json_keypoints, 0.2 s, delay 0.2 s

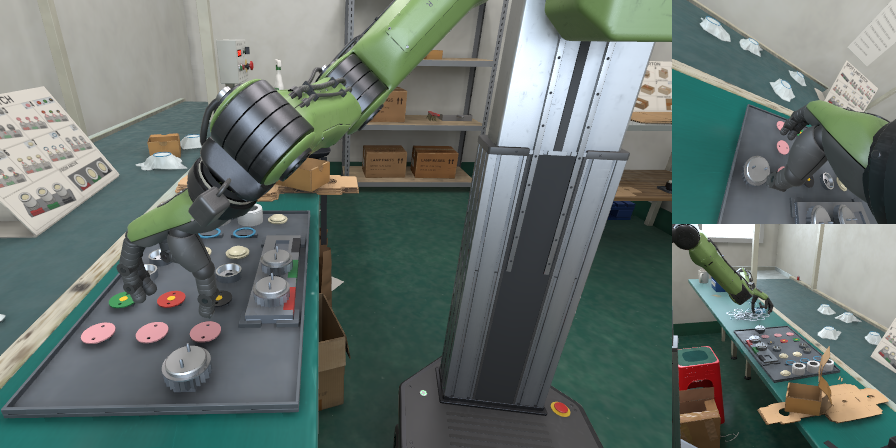R 418 -556 890, -2 -6 -100, -18 -98 7, 65, tips 15 7 125, 23 87 126, 7 87 125, -10 40 66. Base. Camera 749 -334 1150, -90 -12 -43, -13 99 1
{"arm": {"points": [420.8, -548.8, 1009.8, 425.4, -514.7, 887.2, 410.4, -598.3, 892.9], "thumb": [14.8, 6.8, 124.6], "index": [23.5, 87.0, 125.5], "middle": [6.6, 86.8, 125.3], "ring": [-9.8, 40.4, 66.0]}, "base": [0.0, 0.0, 0.000]}

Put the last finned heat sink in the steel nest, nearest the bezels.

{"arm": {"points": [420.6, -549.2, 984.3, 425.3, -514.5, 861.9, 410.3, -598.6, 867.3], "thumb": [14.8, 6.0, 124.1], "middle": [6.7, 86.9, 125.3], "ring": [-9.9, 39.9, 65.2]}}
